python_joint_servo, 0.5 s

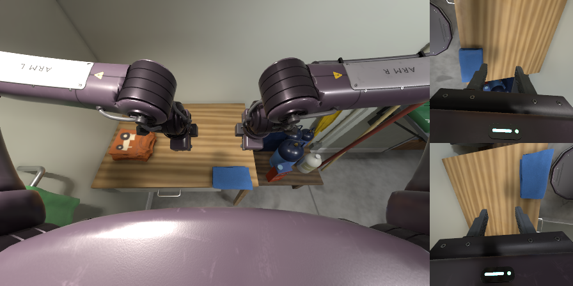R joints 108 38 -96 134 -84 -9 97, 406 -100 823, 38 4 -92, -92 2 -38, 50. L joints 110 36 -98 134 -82 -9 98, 405 91 821, 38 -4 -92, 93 2 38, 50. Torso joints 940. Base. Head 0 58. Camera 125 0 1236, 53 0 -85, 0 -100 0
right.servo_j([1.888, 0.663, -1.680, 2.342, -1.464, -0.156, 1.687])
right.gripper.move(0.050)
left.servo_j([1.919, 0.625, -1.714, 2.333, -1.431, -0.150, 1.714])
left.gripper.move(0.050)
torso.move(0.940)
base.move(0.000, 0.000, 0.000)
head.move(0.000, 1.012)

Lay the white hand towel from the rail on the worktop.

right.servo_j([2.060, 0.584, -1.729, 2.373, -1.451, -0.066, 1.782])
left.servo_j([2.094, 0.588, -1.762, 2.381, -1.418, -0.056, 1.781])
